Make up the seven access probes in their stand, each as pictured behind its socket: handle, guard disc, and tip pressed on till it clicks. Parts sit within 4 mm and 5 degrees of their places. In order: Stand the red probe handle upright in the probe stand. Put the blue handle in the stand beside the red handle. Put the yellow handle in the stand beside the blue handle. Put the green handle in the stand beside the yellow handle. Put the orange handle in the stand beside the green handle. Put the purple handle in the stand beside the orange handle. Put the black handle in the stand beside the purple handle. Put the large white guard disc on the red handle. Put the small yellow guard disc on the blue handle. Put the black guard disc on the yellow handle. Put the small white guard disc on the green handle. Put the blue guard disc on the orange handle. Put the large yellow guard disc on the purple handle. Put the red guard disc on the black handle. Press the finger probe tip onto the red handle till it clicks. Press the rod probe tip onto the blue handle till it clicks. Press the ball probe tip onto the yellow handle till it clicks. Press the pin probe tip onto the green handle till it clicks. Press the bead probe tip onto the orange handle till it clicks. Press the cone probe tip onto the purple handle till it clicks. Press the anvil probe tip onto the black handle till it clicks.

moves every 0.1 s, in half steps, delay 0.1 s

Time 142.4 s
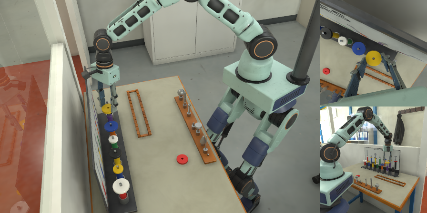C542 R438694475491599490420499559052e522585498

R500510500
hold
R500500500
hold
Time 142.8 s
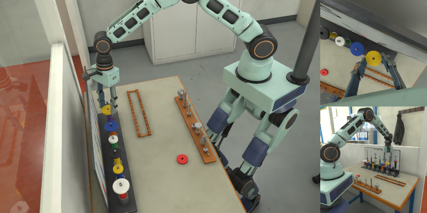C542 R438695475491599490420499559052e521587499

hold
R500504500
R500508500498500501500
R500514500
R500518500
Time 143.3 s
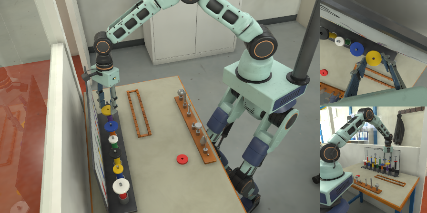C542 R438696475491599490420499559052e521587499

R502522499
R502524499
R500520500
R498512501
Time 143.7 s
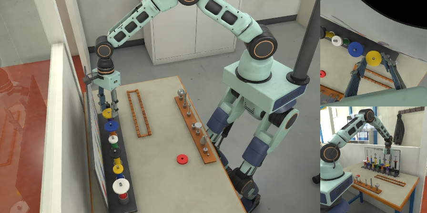C542 R438701475491599489420499559052e520589499

hold
hold
R500500500
hold
R500500500500500500511
